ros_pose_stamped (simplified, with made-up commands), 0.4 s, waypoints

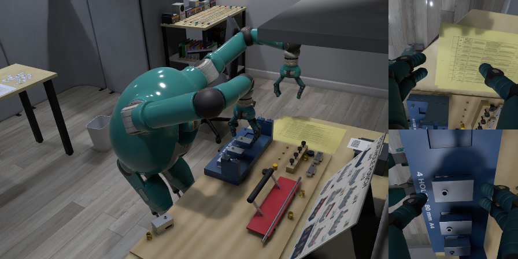R 365 72 90, 1 0 -100, 100 0 1, 74, tips 0 -46 145, 12 45 147, -12 45 147. L 427 404 145, 0 -1 -100, 100 7 0, 75, tips 0 46 145, 12 -46 146, -12 -46 146. Base. Camera 886 -1003 852, -50 70 -52, 84 54 -7
right_pose: {position: {x: 0.3650, y: 0.0721, z: 0.0899}, orientation: {x: 0.707, y: 0.707, z: 0.001, w: 0.003}}
right_gripper: {position: 0.0739}
right_thumb: {thumb_x: 0.0000, thumb_y: -0.0461, thumb_z: 0.1452}
right_index: {index_x: 0.0115, index_y: 0.0447, index_z: 0.1465}
right_middle: {middle_x: -0.0115, middle_y: 0.0451, middle_z: 0.1468}
left_pose: {position: {x: 0.4271, y: 0.4044, z: 0.1446}, orientation: {x: 0.680, y: 0.733, z: -0.002, w: 0.004}}
left_gripper: {position: 0.0745}
left_thumb: {thumb_x: 0.0000, thumb_y: 0.0461, thumb_z: 0.1451}
left_index: {index_x: 0.0115, index_y: -0.0456, index_z: 0.1462}
left_middle: {middle_x: -0.0115, middle_y: -0.0455, middle_z: 0.1461}
base: {forward: 0.0000, left: 0.0000, turn_left: 0.000}

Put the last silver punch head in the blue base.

right_pose: {position: {x: 0.3602, y: 0.0141, z: 0.1574}, orientation: {x: 0.653, y: 0.757, z: -0.002, w: 0.002}}
right_gripper: {position: 0.0755}
right_thumb: {thumb_x: 0.0000, thumb_y: -0.0465, thumb_z: 0.1452}
right_index: {index_x: 0.0115, index_y: 0.0453, index_z: 0.1465}
right_middle: {middle_x: -0.0115, middle_y: 0.0462, middle_z: 0.1467}
left_pose: {position: {x: 0.4269, y: 0.4044, z: 0.1446}, orientation: {x: 0.680, y: 0.733, z: -0.001, w: 0.004}}
left_gripper: {position: 0.0751}
left_thumb: {thumb_x: 0.0000, thumb_y: 0.0463, thumb_z: 0.1451}
left_index: {index_x: 0.0115, index_y: -0.0459, index_z: 0.1462}
left_middle: {middle_x: -0.0115, middle_y: -0.0459, middle_z: 0.1461}
base: {forward: -0.0006, left: -0.0002, turn_left: 0.000}
